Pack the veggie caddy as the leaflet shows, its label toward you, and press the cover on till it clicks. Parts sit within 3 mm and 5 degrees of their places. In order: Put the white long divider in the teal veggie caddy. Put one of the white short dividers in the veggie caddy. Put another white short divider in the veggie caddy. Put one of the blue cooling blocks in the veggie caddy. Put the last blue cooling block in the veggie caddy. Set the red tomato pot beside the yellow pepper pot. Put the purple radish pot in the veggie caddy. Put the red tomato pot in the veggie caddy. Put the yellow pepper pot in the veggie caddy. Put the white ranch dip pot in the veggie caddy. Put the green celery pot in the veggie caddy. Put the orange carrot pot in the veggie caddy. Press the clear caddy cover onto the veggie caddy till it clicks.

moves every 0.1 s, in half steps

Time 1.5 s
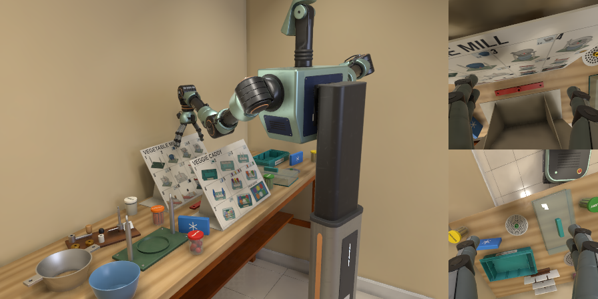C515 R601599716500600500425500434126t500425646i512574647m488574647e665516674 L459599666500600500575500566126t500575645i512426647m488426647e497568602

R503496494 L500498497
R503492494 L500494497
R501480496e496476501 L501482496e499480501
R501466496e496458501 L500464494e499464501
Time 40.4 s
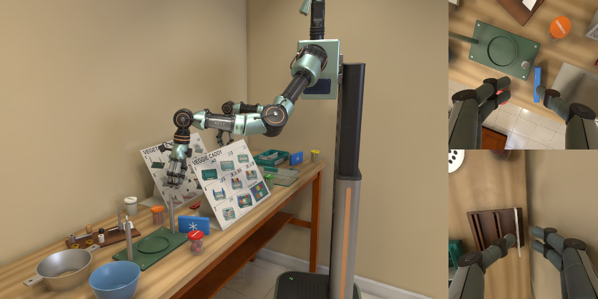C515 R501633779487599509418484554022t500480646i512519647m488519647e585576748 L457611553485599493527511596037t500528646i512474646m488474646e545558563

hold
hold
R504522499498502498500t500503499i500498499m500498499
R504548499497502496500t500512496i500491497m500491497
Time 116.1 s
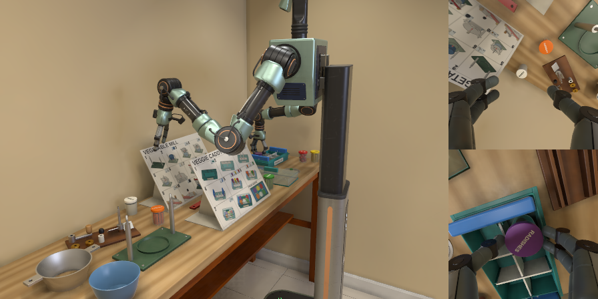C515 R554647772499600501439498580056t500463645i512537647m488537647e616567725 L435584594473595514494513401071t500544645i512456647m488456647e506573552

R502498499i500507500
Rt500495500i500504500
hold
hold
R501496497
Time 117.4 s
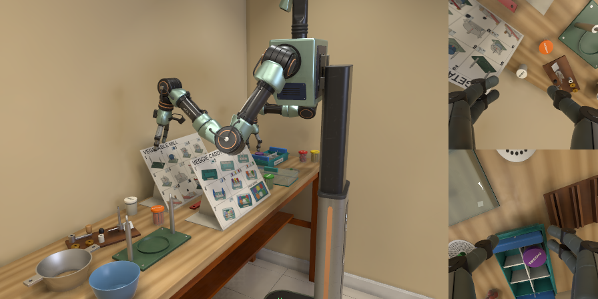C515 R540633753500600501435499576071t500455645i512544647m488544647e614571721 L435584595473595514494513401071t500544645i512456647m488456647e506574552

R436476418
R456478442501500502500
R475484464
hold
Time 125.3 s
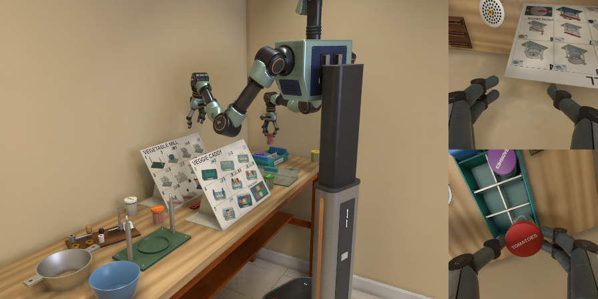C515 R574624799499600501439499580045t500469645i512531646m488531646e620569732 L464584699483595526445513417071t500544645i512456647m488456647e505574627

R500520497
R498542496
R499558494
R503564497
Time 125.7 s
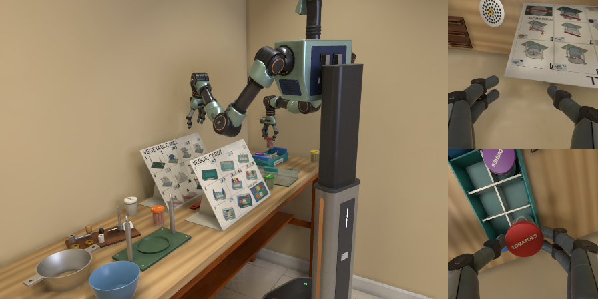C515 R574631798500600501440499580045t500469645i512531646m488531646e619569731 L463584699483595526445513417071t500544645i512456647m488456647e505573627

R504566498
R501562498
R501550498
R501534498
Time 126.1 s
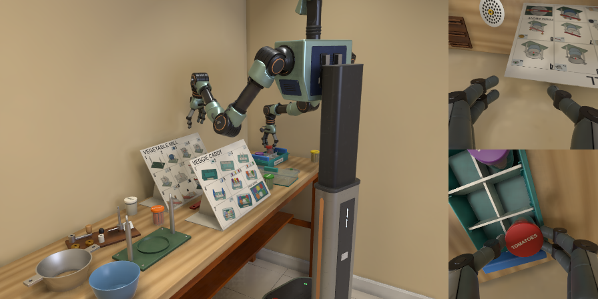C515 R574645798500600501440499580045t500469645i512531646m488531646e617567733 L463584699483595526445513417071t500544645i512456647m488456647e505573627

R501516498
R503504497
hold
hold
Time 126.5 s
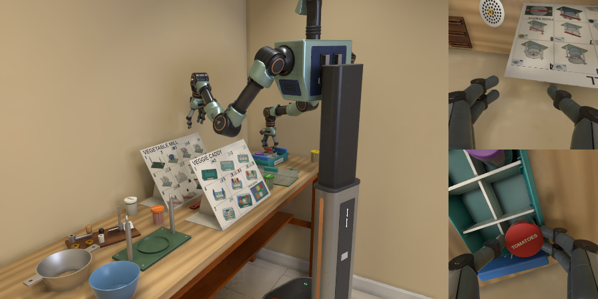C515 R574647798499600501440499580045t500469645i512531646m488531646e617566733 L463584699483595526445513417071t500544645i512456647m488456647e505574627

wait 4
R504498498
hold
hold
Rt500515496i500487497m500487497
Rt500499500i500499500m500499500
Rt500499500i500501500m500501500
Rt500498500i500503500m500503500
Rt500497500i500504500m500504500
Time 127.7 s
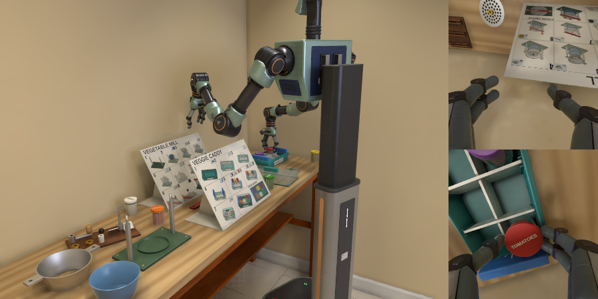C515 R574647798499600501440499580050t500466645i512533646m488533646e617566733 L463584699483595526445513417071t500544645i512456647m488456647e505573627

Rt500492500i500508500m500508500
Rt500489500i500510500m500510500
R501496498
Rt500495500
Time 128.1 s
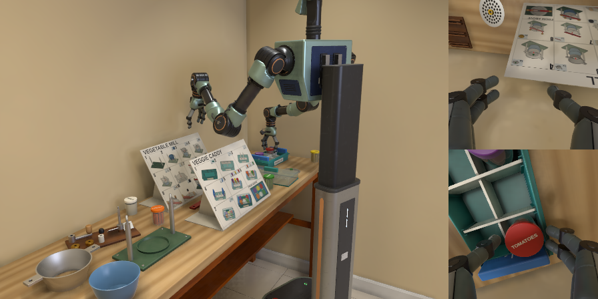C515 R574647798499600501440499580068t500456645i512542646m488542646e617566734 L463584699483595526445513417071t500544645i512456647m488456647e505574627

hold
hold
hold
R503482497
R503458497
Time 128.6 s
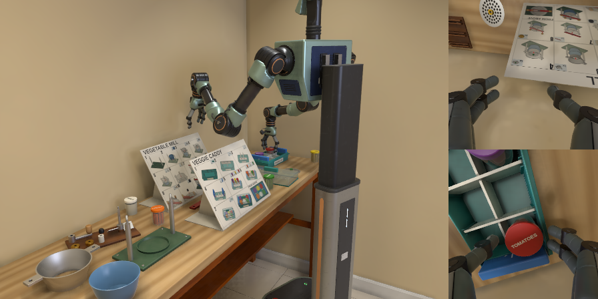C515 R574646798499600501440499580072t500455645i512544646m488544646e617566733 L463584699483595526445513417071t500544645i512456647m488456647e505574627

R518442494499504502500
R547440489494510501500
R583456482494516501500
R613484478496518502500
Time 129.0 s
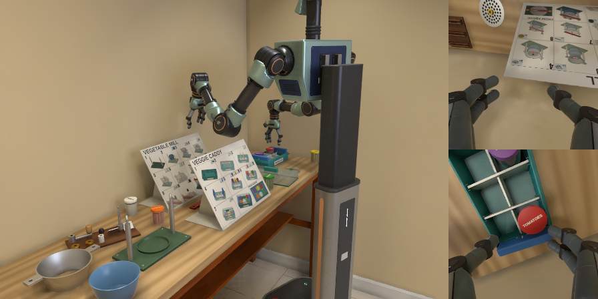C515 R582635797499600499445500583072t500455645i512544646m488544646e626572730 L463584699484595526445513417071t500544645i512456647m488456647e505573627

R629502470496518502500
R640504466499514502500
R634496461502510501500
R630488456504506501500
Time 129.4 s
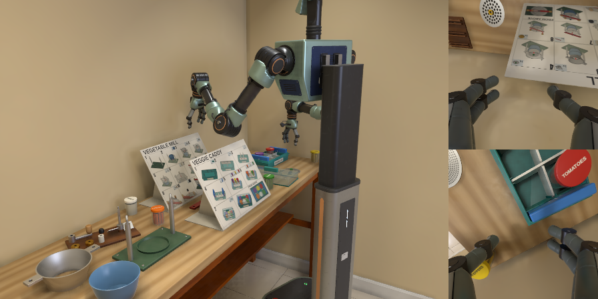C515 R609635791497600499453499588072t500455645i512544646m488544646e652579723 L464584699483595526445513417071t500544645i512456647m488456647e505573627

R628480449
R625476444501500498500
R608490448501502496500
R590520462501506496500
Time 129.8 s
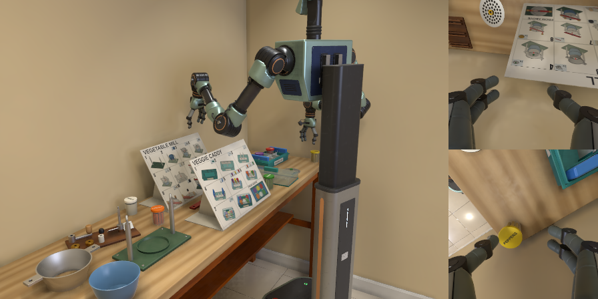C515 R634632781499600502455498589072t500455645i512544646m488544646e684571717 L464584699483595526445513417071t500544645i512456647m488456647e505573627

R559542478498506499500
R530550488498504499500
R505538497
hold
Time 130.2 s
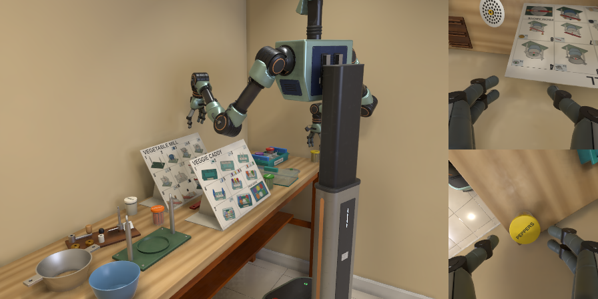C515 R642641778500600501458498591072t500455645i512544646m488544646e689570714 L464584699483595526445513417071t500544645i512456647m488456647e505573627

hold
hold
R503498497
R501506498t500503500i500498500m500498500
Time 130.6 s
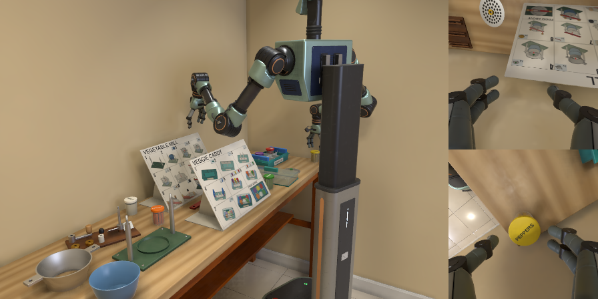C515 R642642778500600502457498590072t500455645i512544646m488544646e689570714 L464584699483595526445513417071t500544645i512456647m488456647e505573627

R498520499t500512500i500491500m500491500
R498528499t500505500i500496500m500496500
R500530497t500514498i500489499m500489499
R500522497t500496500i500502500m500502500
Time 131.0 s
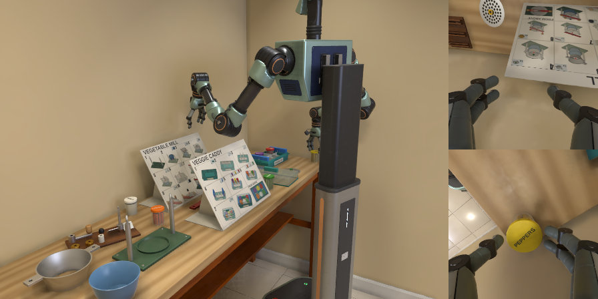C515 R642647778500600501457499590057t500463645i512538646m488538646e686572712 L463584699483595526445513417071t500544645i512456647m488456647e505573627

hold
Rt500492501
hold
hold
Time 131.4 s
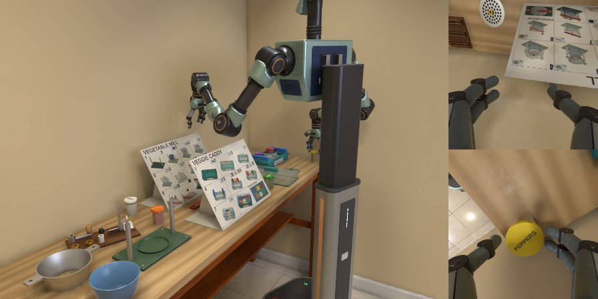C515 R642648778500600502457498590064t500459645i512540646m488540646e685573712 L464584699483595526445513417071t500544645i512456647m488456647e505573627

Rt500505500i500495500m500495500
hold
Rt500505500
Rt500505500i500495500m500495500
Rt500505500i500495500m500495500
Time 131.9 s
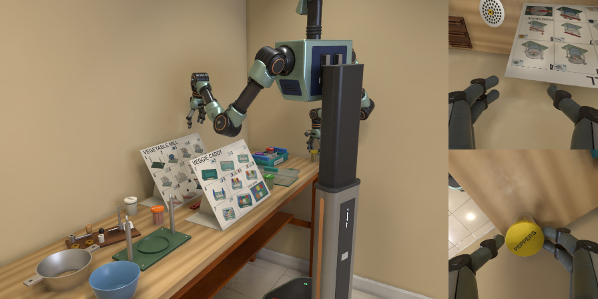C515 R642648778500600502457498590054t500464645i512535646m488535646e685573712 L464584699483595526445513417071t500544645i512456647m488456647e505573627

Rt500505500i500495500m500495500
Rt500501500i500499500m500495500
Rt500505499i500496500m500497500
Rt500517496i500487498m500488498
Rt500528491i500479495m500480495
R501484498t500531489i500477493m500477493
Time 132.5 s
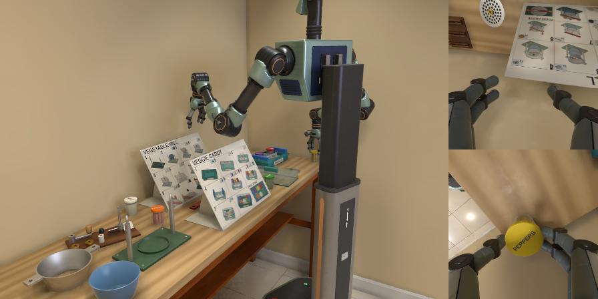C515 R642648778500600502457498590046t500469645i512532647m488531647e685573712 L464584699483595526445513417071t500544645i512456647m488456647e505573627

R501460498t500531489i500475493m500476493
R486434499
R460418499503496500500
R428416501504490498500
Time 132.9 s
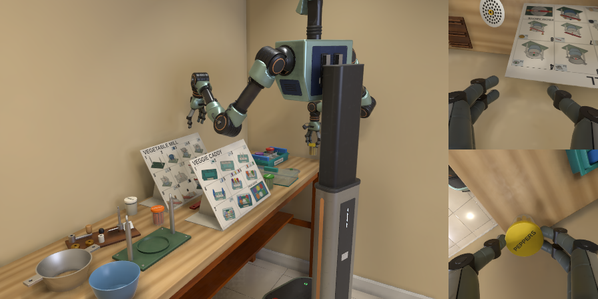C515 R637635778500600503456497590045t500469645i512532646m488531646e687571714 L464583699483595526445513417071t500544645i512456647m488456647e505573627

R401422502503486497500
R380430506497484497500
R373438508493482499500
R372452512490484502500
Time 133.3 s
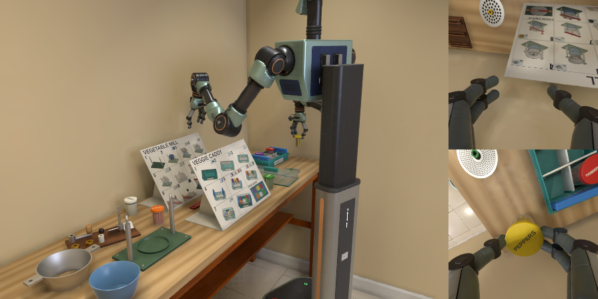C515 R612621780501600500445500584045t500469645i512532646m488531646e664579717 L463584699483595526445513417071t500544645i512456647m488456647e505574627

R369466516491486505500
R371484517493488505500
R367498519
R371512517502496501500
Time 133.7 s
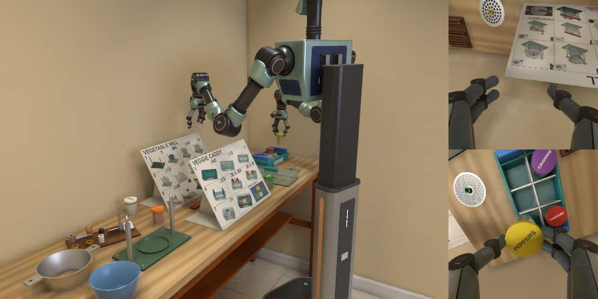C515 R585619783498600496440502580045t500469645i512532646m488531646e634579721 L464584699483595526445513417071t500544645i512456647m488456647e505574627

R378520515506498499500
R398520508508500499500
R425518504510500500500
R458512502508500499500
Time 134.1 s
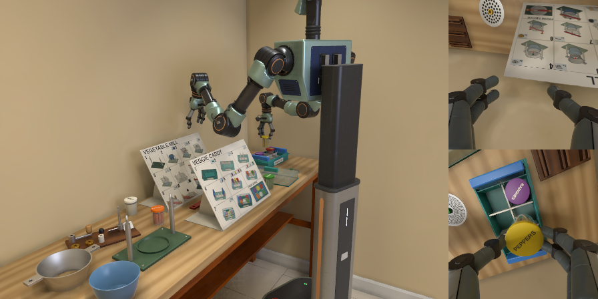C515 R565624785499600500439499579045t500469645i512532646m488531646e615573721 L463584699483595526445513417071t500544645i512456647m488456647e505574627

hold
R500498500
hold
hold
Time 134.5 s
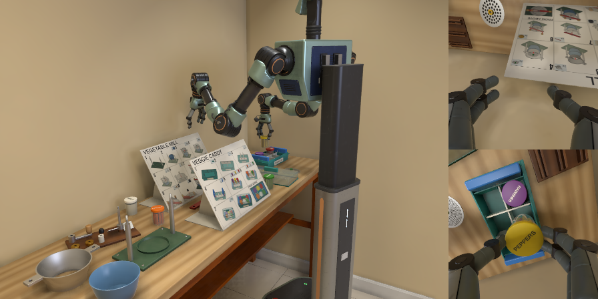C515 R564624785500600502439498579045t500469645i512532646m488531646e613572721 L463584699483595526445513417071t500544645i512456647m488456647e505574627

hold
R503520500
R503542500
R506558499
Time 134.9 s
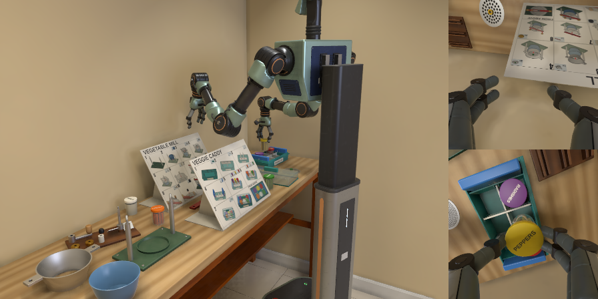C515 R564630785500600502439499579045t500469645i512532646m488531646e614572721 L463584699483595526445513417071t500544645i512456647m488456647e505574627

R503562500
R503566500
R501564498
R501548498
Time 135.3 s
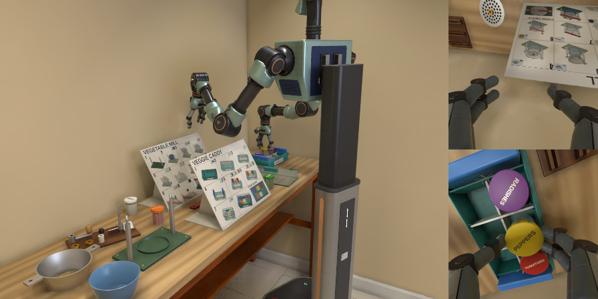C515 R564644785500600501439499579045t500469645i512532646m488531646e613572722 L463584699483595526445513417071t500544645i512456647m488456647e505573627

R503534497
R501516498
hold
hold
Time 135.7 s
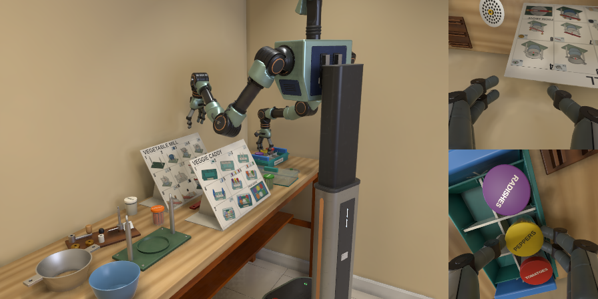C515 R564647785500600502439498579045t500469645i512532646m488531646e613571723 L463584699483595526445513417071t500544645i512456647m488456647e505573627

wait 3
Rt500516496i500487497m500487497
Rt500501500i500499500m500499500
Rt500499500i500501500m500501500
Rt500498500i500503500m500503500
Rt500497500i500504500m500504500
Rt500492500i500508500m500508500
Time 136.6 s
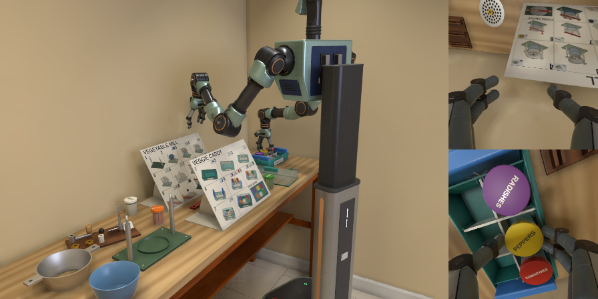C515 R564647785500600502439498579051t500466645i512535647m488534647e613571723 L463584699483595526445513417071t500544645i512456647m488456647e505573627

Rt500488500i500509500m500510500
Rt500491500
hold
hold
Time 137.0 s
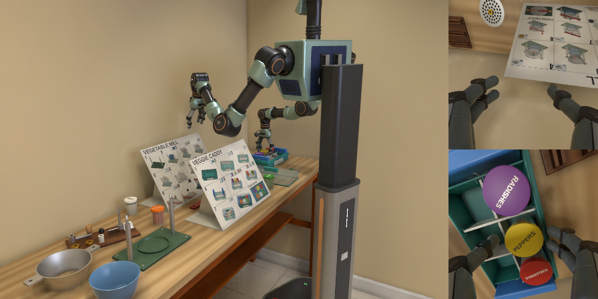C515 R564647785500600502439498579071t500455645i512543647m488544647e613571723 L463584699483595526445513417071t500544645i512456647m488456647e505573627

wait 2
R503482500
R503458500
R498428499499504504500
R490404497496512512500
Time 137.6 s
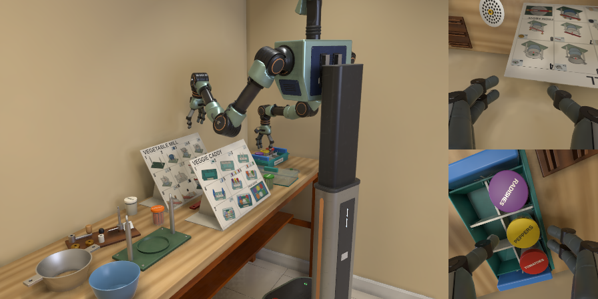C515 R564640785499600502440498580071t500455645i512543647m488544647e614572722 L463584699483595526445513417071t500544645i512456647m488456647e505573627

R483386496492520522500
R475374493488530531500
R476368486486532537500
R480366477483528537500
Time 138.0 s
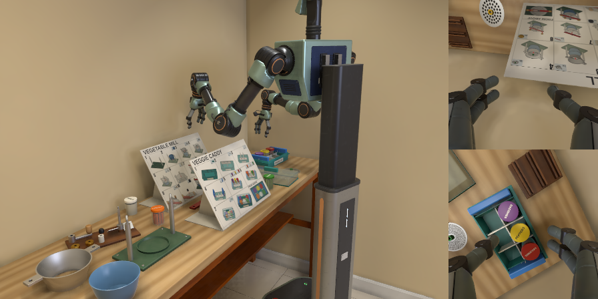C515 R558615784479598497456494590071t500455645i512543647m488544647e617573723 L463584699483595526445513417071t500544645i512456647m488456647e505573627

R488370467482520535500
R497382462483512530500
R503400461487506526500
R505430468492502517500
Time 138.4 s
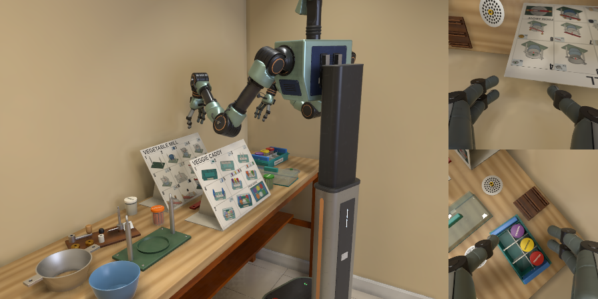C515 R557591776458590490467495594071t500455645i512543647m488544647e623574725 L463584699483595526445513417071t500544645i512456647m488456647e505573627

R503458480495500509500
R502480491
R500494497499498502500
R501498498
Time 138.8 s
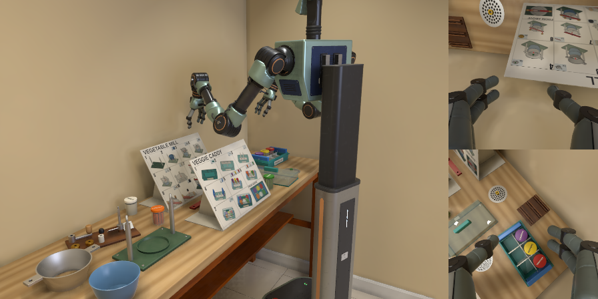C515 R557585774454588488467496594071t500455645i512543647m488544647e624574725 L463584699483595526445513417071t500544645i512456647m488456647e505573627

hold
B500502502
B501508508
B501517518
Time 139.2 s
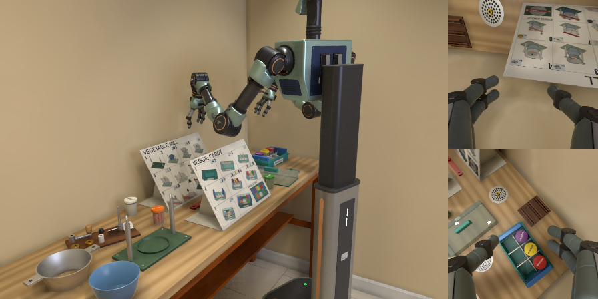C515 R555585773454588487466496594071t500455645i512543647m488544647e622574725 L463583698483595526446513417071t500544645i512456647m488456647e504574625

B502527528
B502536537
B502544546
B502552555
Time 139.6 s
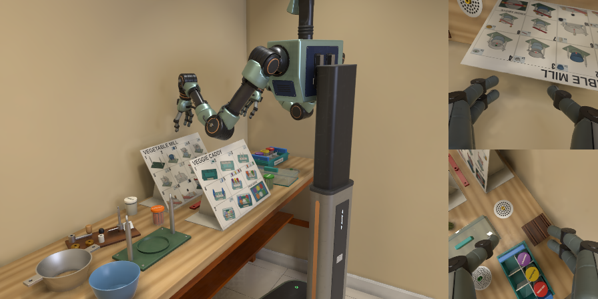C515 R530585760456588483457496590071t500455645i512543647m488544647e602574718 L446584676480595524455513412071t500544645i512456647m488456647e494573607

B502557560
B502563566
B502568572
B502572576
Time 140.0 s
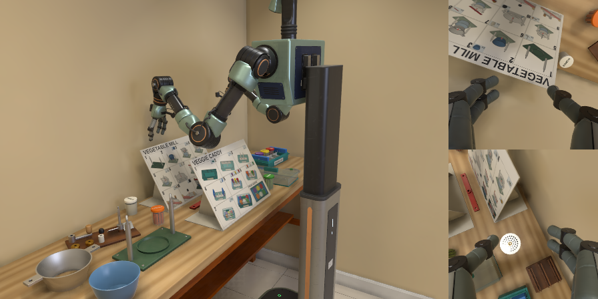C515 R489585729460588475441496580071t500455645i512543647m488544647e567574701 L421583630476595520472513405071t500544645i512456647m488456647e481574572

B501573578
B501574578
B501575578
B501571575
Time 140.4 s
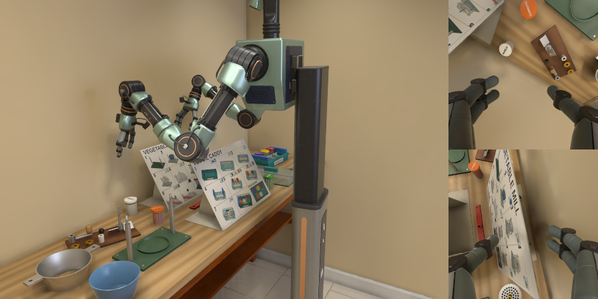C515 R446585681467588467424496565071t500455645i512543647m488544647e529574672 L402584570473595515493513401071t500544645i512456647m488456647e475573527

B501569574
B502565569
B502560564
B502554557
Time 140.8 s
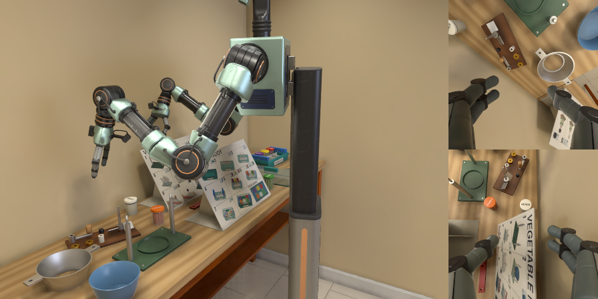C515 R420585631474588461413496549071t500455645i512543647m488544647e502574640 L399584513470595509513513402071t500544645i512456647m488456647e478573486

B502547550
B502539541
B502530532
B501522523
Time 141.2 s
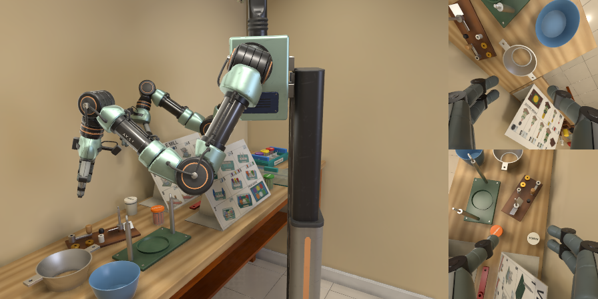C515 R408585598479588458408496538071t500455645i512543647m488544647e489574618 L402584479470595505525513404071t500545645i512456647m488456647e483574463

B501513513
R502500506
hold
hold
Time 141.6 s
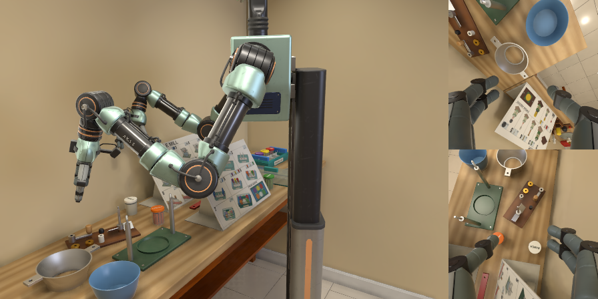C515 R406585593480588458407496536071t500455645i512543647m488544647e487574613 L403584473469595504527513405071t500544645i512456647m488456647e485574458

hold
hold
hold
R492516504504506496500
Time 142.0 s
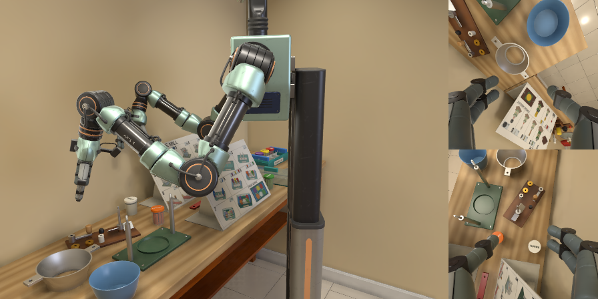C515 R406585593480588457407496536071t500455645i512543647m488544647e487574613 L403584473469595504527513405071t500544645i512456647m488456647e485573458

R479540519508514490500
R469568529514522484500
R465592533519524479500
R469608531525524477500
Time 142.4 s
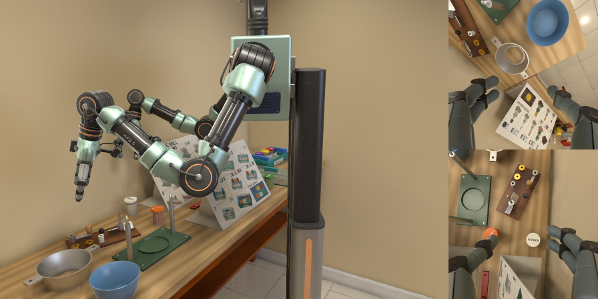C515 R400599598485593468412502547071t500455645i512543647m488544647e484572610 L403584473469595504527513405071t500544645i512456647m488456647e485574458

R479616527531520479500
R489618524535514481500
R497618526538510483500
R501610524532506489500
